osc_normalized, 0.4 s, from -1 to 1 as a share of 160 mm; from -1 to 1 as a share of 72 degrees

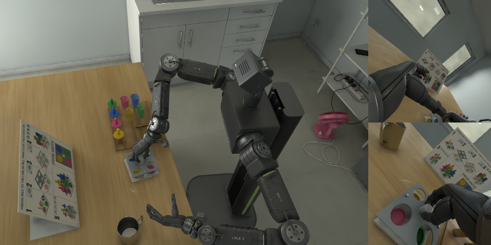R 516 45 77, 0 2 -100, 92 39 1, 16, tips 13 26 104, 19 54 105, 5 55 105, -9 36 47, -18 35 42. L 450 335 230, 35 -94 0, -94 -35 0, 81, tips 13 10 103, 18 -89 104, 3 -90 105, -11 -90 102, -24 -88 86. Base. Camera 504 797 1260, -14 -62 -77, -99 13 8

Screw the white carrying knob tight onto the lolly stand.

[0.000, -0.003, -0.001, -0.004, -0.003, -0.207, 0.97, 0.000, 0.000, 0.000, 0.000, 0.000, 0.000, 0.000, 0.000, 0.000, 0.000, 0.000, 0.000, 0.000, 0.000, 0.000, 0.000, 0.000, 0.000, 0.000, 0.000, 0.000, -1.00, 0.000, 0.000, 0.000, 0.000, 0.000, 0.000, 0.000, 0.000, 0.000, 0.000, 0.000, 0.000, 0.000, 0.000, 0.000, 0.000, 0.000, 0.000]
